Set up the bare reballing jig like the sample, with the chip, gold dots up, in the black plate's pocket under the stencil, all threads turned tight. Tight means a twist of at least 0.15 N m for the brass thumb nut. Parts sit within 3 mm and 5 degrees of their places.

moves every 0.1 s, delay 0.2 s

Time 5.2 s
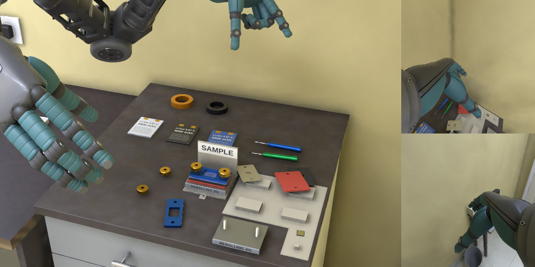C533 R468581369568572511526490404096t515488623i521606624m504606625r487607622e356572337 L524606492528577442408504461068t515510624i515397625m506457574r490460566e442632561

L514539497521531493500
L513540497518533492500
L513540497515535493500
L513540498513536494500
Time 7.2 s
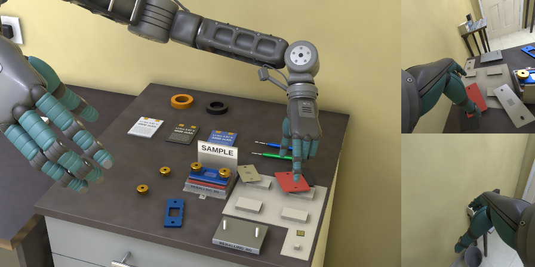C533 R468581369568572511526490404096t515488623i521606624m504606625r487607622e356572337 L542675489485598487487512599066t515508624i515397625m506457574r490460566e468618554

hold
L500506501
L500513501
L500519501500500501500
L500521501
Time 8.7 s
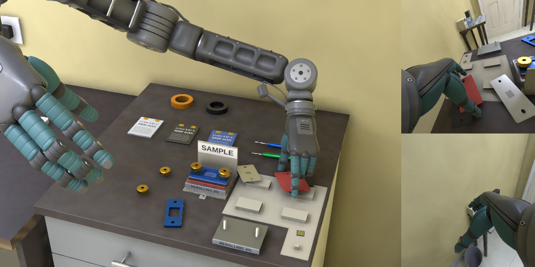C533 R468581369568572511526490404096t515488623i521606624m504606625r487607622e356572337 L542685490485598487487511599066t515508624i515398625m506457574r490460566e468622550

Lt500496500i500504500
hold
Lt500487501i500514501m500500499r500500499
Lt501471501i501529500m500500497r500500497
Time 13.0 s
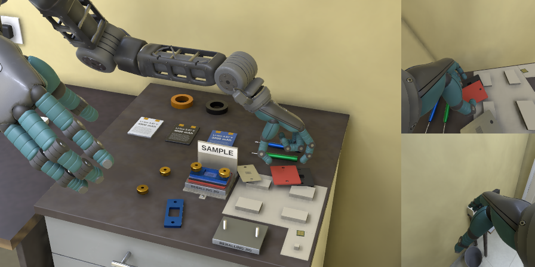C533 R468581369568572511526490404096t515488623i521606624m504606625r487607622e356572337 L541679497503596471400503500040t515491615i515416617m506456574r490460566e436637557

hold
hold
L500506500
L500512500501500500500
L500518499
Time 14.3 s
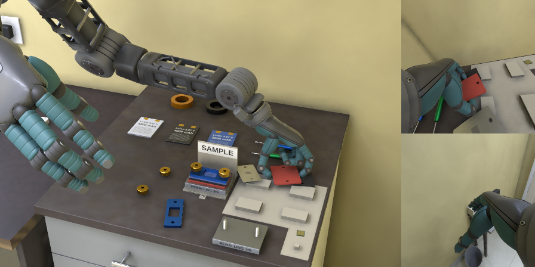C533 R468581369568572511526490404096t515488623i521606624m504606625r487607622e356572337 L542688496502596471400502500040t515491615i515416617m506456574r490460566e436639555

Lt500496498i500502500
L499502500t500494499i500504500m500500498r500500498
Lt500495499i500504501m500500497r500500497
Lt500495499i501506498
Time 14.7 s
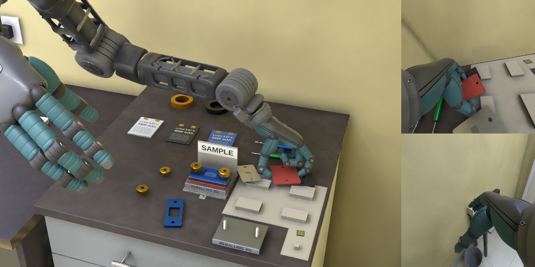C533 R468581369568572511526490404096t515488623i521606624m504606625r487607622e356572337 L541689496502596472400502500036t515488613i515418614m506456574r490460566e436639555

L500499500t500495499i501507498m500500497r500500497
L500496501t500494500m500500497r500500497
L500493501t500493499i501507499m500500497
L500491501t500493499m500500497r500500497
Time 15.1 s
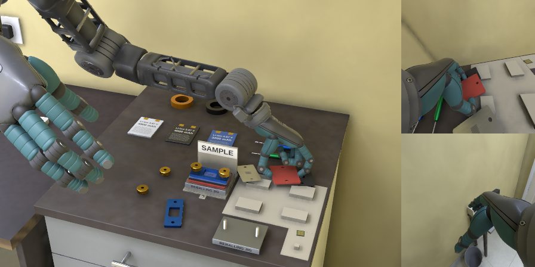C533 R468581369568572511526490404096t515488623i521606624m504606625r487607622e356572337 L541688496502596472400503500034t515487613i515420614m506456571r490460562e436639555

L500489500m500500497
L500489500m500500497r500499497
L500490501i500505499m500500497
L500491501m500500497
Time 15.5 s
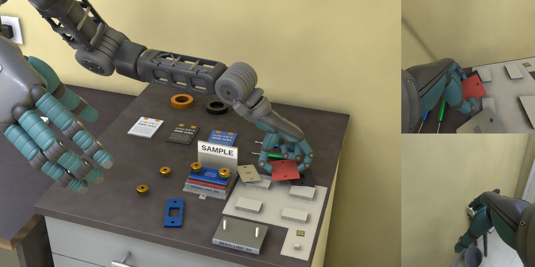C533 R468581369568572511526490404096t515488623i521606624m504606625r487607622e356572337 L541685497502596472400503500033t515486613i516421614m506456567r490460559e436639556

Lr500499499
L500498500
Lt502493498m500499499r499499499
hold
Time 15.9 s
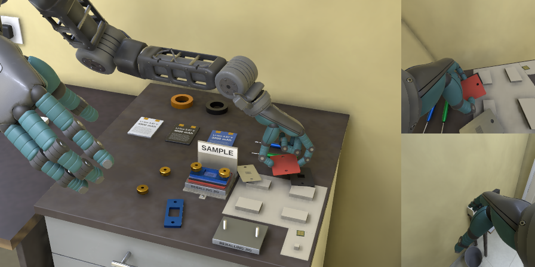C533 R468581369568572511526490404096t515488623i521606624m504606625r487607622e356572337 L541682497502596472400503500033t515486613i515421614m506456564r490459557e436638557

hold
L498489496502504498500
L494479490504508494500
L489475483508515488500
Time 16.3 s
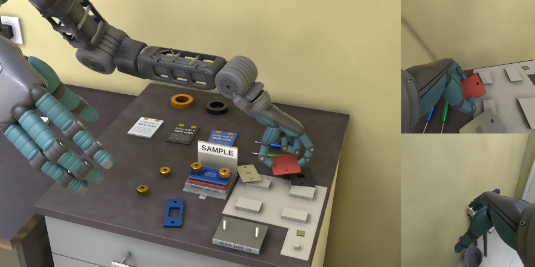C533 R468581369568572511526490404096t515488623i521606624m504606625r487607622e356572337 L541682497502596472400503501033t516486612i515421614m506455563r489458556e436638557

L484480476511521484500
L482485472512525482500
L482489471512527481500
L482492471511529484500t499494499r500499499
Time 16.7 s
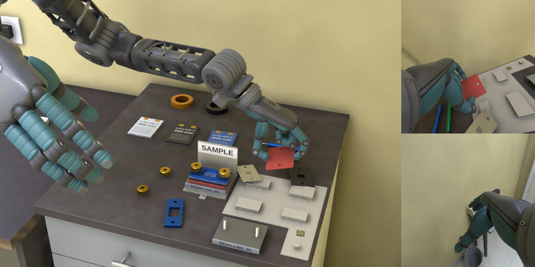C533 R468581369568572511526490404096t515488623i521606624m504606625r487607622e356572337 L537672489514597482405519525033t516486612i515421614m506455563r489458556e435635561

L482494471510531488500
L483496470509533493500e538455523
L483497469509533496500e550445518
L483499469509534498500e557439509
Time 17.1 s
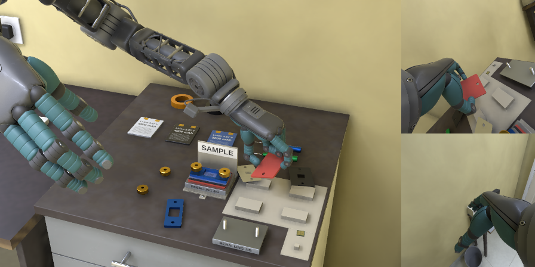C533 R468581369568572511526490404096t515488623i521606624m504606625r487607622e356572337 L529670478529595487429530564033t515486612i515421614m506455563r489457555e439627568

L483501470508533499500e557442497
L487503476509529503500e547458488
L491503481509525507500e530487482
L491504480510524511500e519515474
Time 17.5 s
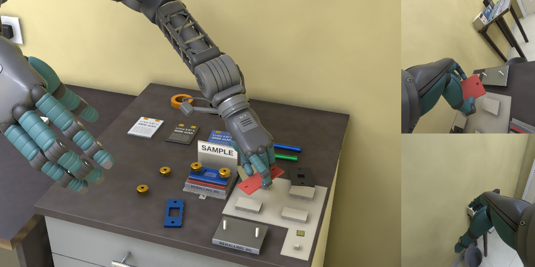C533 R468581369568572511526490404096t515488623i521606624m504606625r487607622e356572337 L522670466526596487468522592033t515486612i515421614m506455563r489457555e460605572

L489506476512526515500e516534462
L488509473514528518500
L488512472515527519500
L489515475514524517500
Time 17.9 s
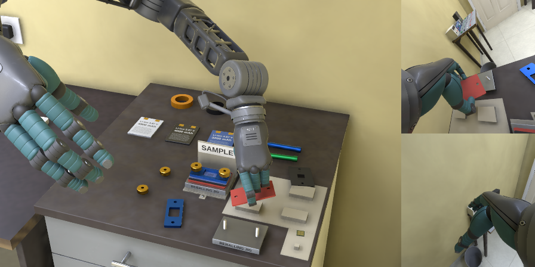C533 R468581369568572511526490404096t515488623i521606624m504606625r487607622e356572337 L518672459510599495495506600033t515486612i515421614m506455563r489457555e470608561

L492517483510517512500
L496516491506510506500
L498510498503504502500
hold
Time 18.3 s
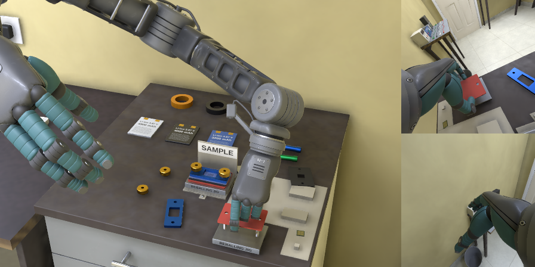C533 R468581369568572511525490404096t515488623i521606624m504606625r487607622e356572337 L513678450488598514530490595033t515486612i515421614m506455563r489457555e477619538

hold
hold
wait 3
L500502501
L500504502499499499500
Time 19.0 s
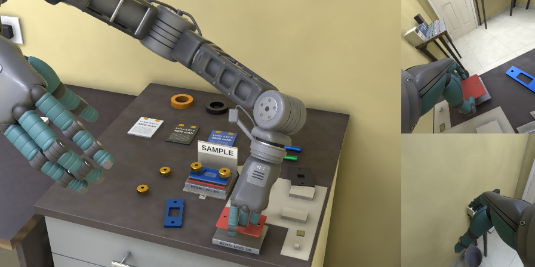C533 R468581369568572511526490404096t515488623i521606624m504606625r487607622e356572337 L512680450487598516532489594033t515486612i515421614m506455563r489457555e477620535

L500505502
hold
L500501499
L500501500
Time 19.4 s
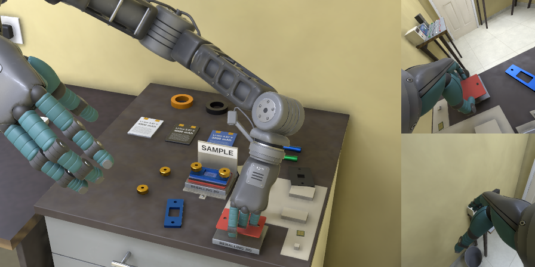C533 R468581369568572511526490404096t515488623i521606624m504606625r487607622e356572337 L512681450488598515531489594033t515486612i515421614m506455563r489457555e477621536

L500501500
hold
L500500499
L499501499
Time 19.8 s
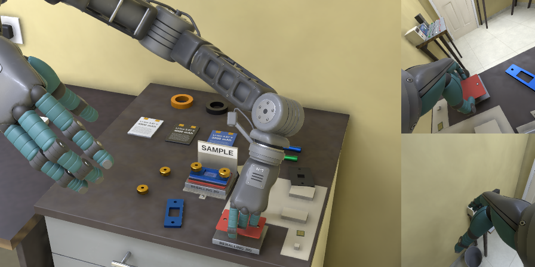C533 R468581369568572511526490404096t515488623i521606624m504606625r487607622e356572337 L512682450488598515531489594033t515486612i515421614m506455563r489457555e477621536

hold
hold
L500501501
L501502500
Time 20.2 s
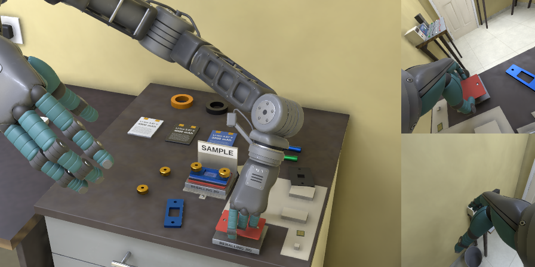C533 R468581369568572511526490404096t515488623i521606624m504606625r487607622e356572337 L512682450488598515531489594033t515486612i515421614m506455563r489457555e477621536

hold
hold
hold
hold
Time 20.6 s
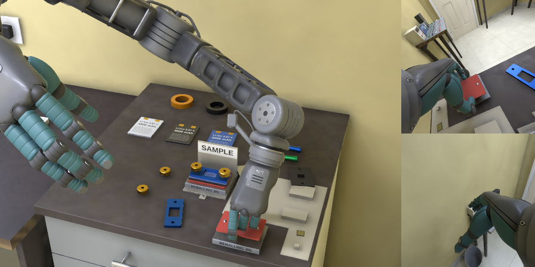C533 R468581369568572511526490404096t515488623i521606624m504606625r487607622e356572337 L512683450488598515531490594033t515486612i515421614m506455563r489457555e477621535

hold
L500502501
L500505501
L500507501
L500508500
L500506500
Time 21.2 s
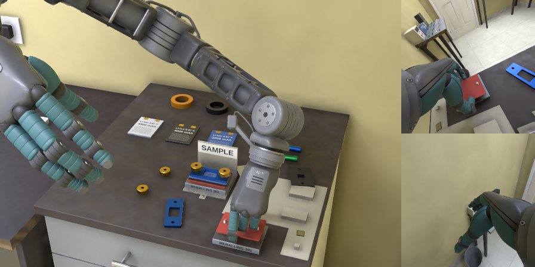C533 R468581369568572511526490404096t515488623i521606624m504606625r487607622e356572337 L512684450488598515531489594033t515486612i515421614m506455563r489457555e476621535

L500505500
hold
Lt502493499i501505499
L500502501500499500500
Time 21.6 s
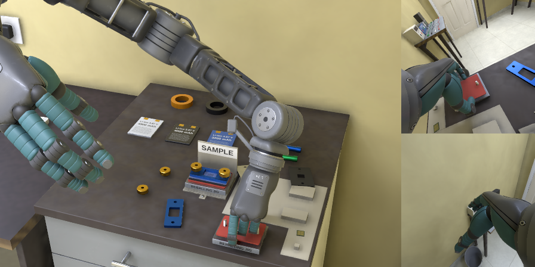C533 R468581369568572511526490404096t515488623i521606624m504606625r487607622e356572337 L512686450488598515531490594033t515486612i515421613m506455563r489457555e476622535

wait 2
L500501500t501495499i500504499
L500500500t500498500i500501500
Lt500501502i500499502
L501499501
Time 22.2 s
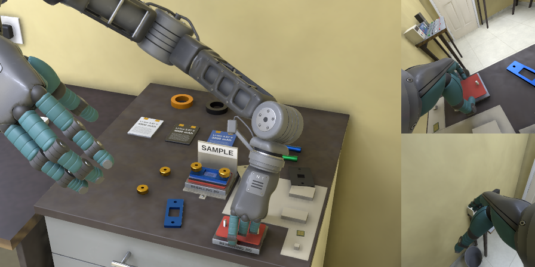C533 R468581369568572511526490404096t515488623i521606624m504606625r487607622e356572337 L513686450488598514531490595033t516486612i516421613m506455563r489457555e476622535

L500497501t500501502i500499502
L500496501
L500494500
L501492500
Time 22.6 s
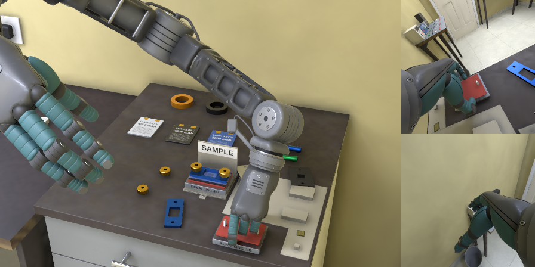C533 R468581369568572511526490404096t515488623i521606624m504606625r487607622e356572337 L513685450488598514531490595035t515487614i516420615m506455563r489457555e476622535

L500491500m500500501r500501501
L500490500t500501499i500499500m500501505r500501505
L500490500i499498500m500500506
L500491500t500502499i499497500m500500506r500501505
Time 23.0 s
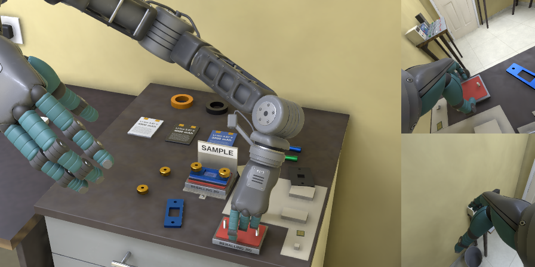C533 R468581369568572511526490404096t515488623i521606624m504606625r487607622e356572337 L513683450488598515531490595035t515488615i516420615m506455563r489457555e476621536

L500494499m500500506r501501505
Lm500501505r501501505
Lm500501504r500501504
hold
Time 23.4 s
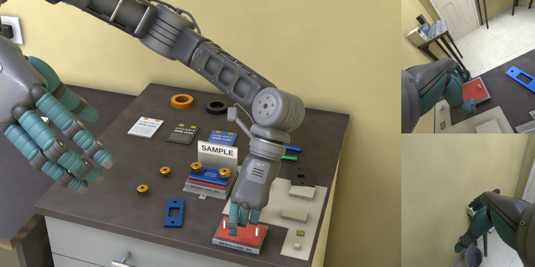C533 R468581369568572511526490404096t515488623i521606624m504606625r487607622e356572337 L513679450488598515531490595038t515489614i515417615m506455570r490458562e477620536

Lr500501501
hold
hold
L504496507495494495500t500496496i500502497
L508493514490487488500t500492499i501508499m500500499r500500499
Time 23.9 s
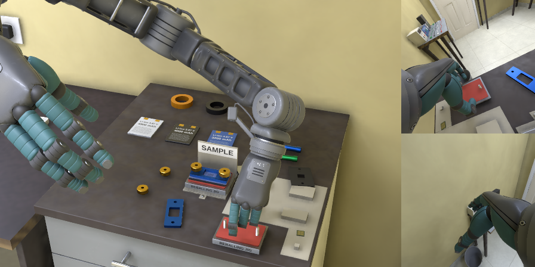C533 R468581369568572511526490404096t515488623i521606624m504606625r487607622e356572337 L513679450488598515531490595038t516490614i515417615m506456574r490460566e477620536

L512494524486480481500t500498497i501503495m500500501r500500501
L514495526483476478500t500495500i501505499m500500499r500500499
L514496523483476479500t500488498i501512497m500500497r500500498
L512497520485478482500t500499500i499500500m500500499r500499500
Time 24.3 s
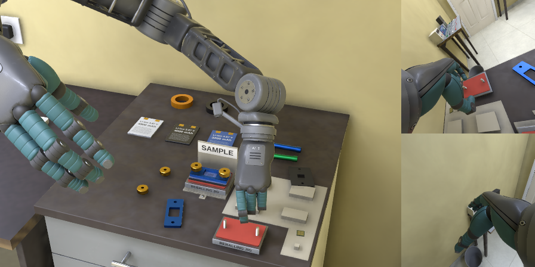C533 R468581369568572511526490404096t515488623i521606624m504606625r487607622e356572337 L517677456505600499509500600030t516485611i516422612m506457574r490460566e472616550

L512498517487479485500t500495499i500504498m500500499r500500499
L514498520487475489500t500507497i499492497m500500502r500500502
L518499526487469493500t500506497i499494498m500500502
L523501532488465498500t500506498
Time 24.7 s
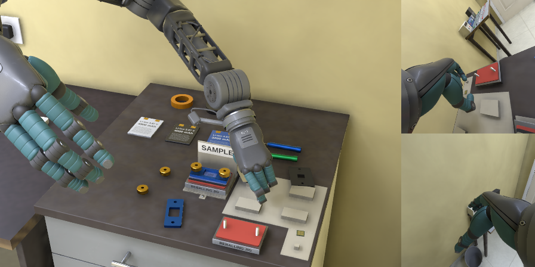C533 R468581369568572511526490404096t515488623i521606624m504606625r487607622e356572337 L523676462529595486484519597023t515480611i516426611m506457572r490459565e464608567

L527502535489463501500
L528502534489463506500
L527503533489464511500
L527504531489467518500
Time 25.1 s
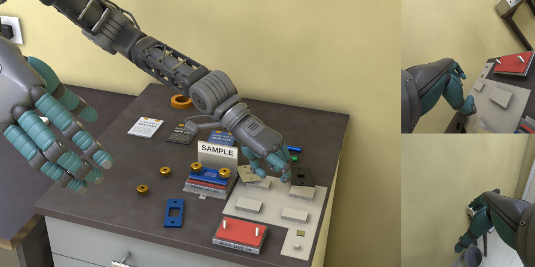C533 R468581369568572511526490404096t515488623i521606624m504606625r487607622e356572337 L533675475540591486440537571032t515485608i516420609m506457574r490460566e440629566

L527505529488471525500
L526505527487474529500
L524506526488477530500
L519509520490482524500
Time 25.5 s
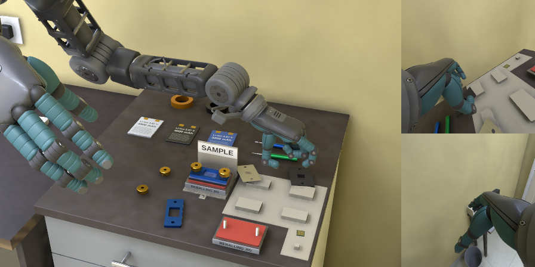C533 R468581369568572511526490404096t515488623i521606624m504606625r487607622e356572337 L544677488519597485408523531032t515485608i515420609m506457574r490460566e433642552

L513510513493488517500
L506508507497493509500
hold
L500501500500500500500
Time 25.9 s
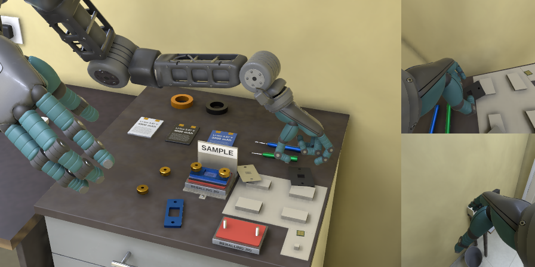C533 R468581369568572511526490404096t515488623i521606624m504606625r487607622e356572337 L550680495493596474400495508032t515485608i515420609m506457574r490460566e444641545

hold
L500500500
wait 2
L501510501
L501519501
